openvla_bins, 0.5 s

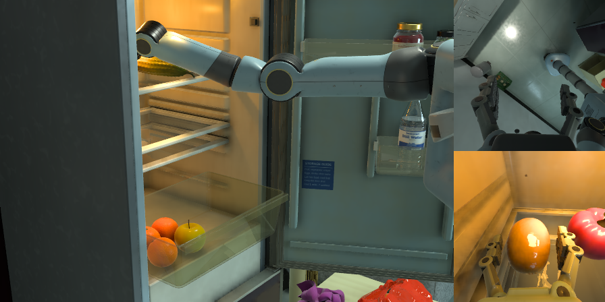R -357 -207 1456, -79 22 58, 52 -26 81, 94. L 209 -18 328, 0 96 30, -11 -29 95, 104. Camera 700, 0 -96 -30

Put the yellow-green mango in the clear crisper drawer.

125 129 130 128 128 128 230 128 128 128 128 128 128 255
